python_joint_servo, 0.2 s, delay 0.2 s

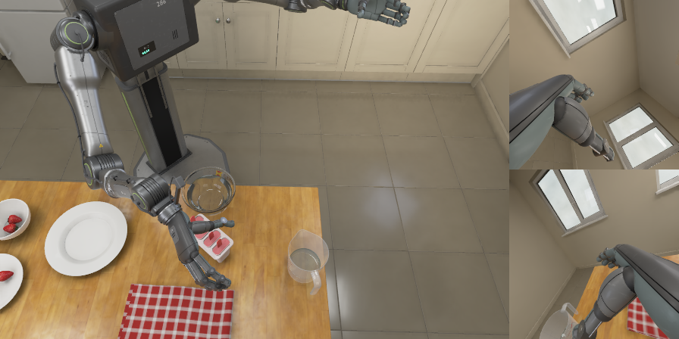R joints 44 28 83 22 -56 77, 909 -334 292, 65 59 -48, 70 -71 7, 114, tips 18 -24 141, 25 136 142, 5 136 143, -15 137 138, -33 132 116. L joints 26 63 111 22 -33 136, 734 457 523, 73 -67 17, -67 -74 -7, 114, tips 18 13 147, 25 -124 148, 5 -124 149, -15 -125 145, -33 -123 122. Torso joints 826. Camera 1194 -516 1138, -41 39 -82, 69 73 0
right.servo_j([0.765, 0.497, 1.451, 0.387, -0.975, 1.339])
right.gripper.move(0.114)
right.move_thumb(0.018, -0.024, 0.141)
right.move_index(0.025, 0.136, 0.142)
right.move_middle(0.005, 0.136, 0.143)
right.move_ring(-0.015, 0.137, 0.138)
right.move_little(-0.033, 0.132, 0.116)
left.servo_j([0.462, 1.095, 1.939, 0.389, -0.569, 2.374])
left.gripper.move(0.114)
left.move_thumb(0.018, 0.013, 0.147)
left.move_index(0.025, -0.124, 0.148)
left.move_middle(0.005, -0.124, 0.149)
left.move_ring(-0.015, -0.125, 0.145)
left.move_little(-0.033, -0.123, 0.122)
torso.move(0.826)

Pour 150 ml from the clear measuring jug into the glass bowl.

right.servo_j([0.781, 0.290, 1.273, 0.148, -0.834, 1.425])
right.move_ring(-0.015, 0.138, 0.137)
right.move_little(-0.034, 0.134, 0.115)
left.servo_j([0.462, 1.096, 1.939, 0.389, -0.567, 2.375])
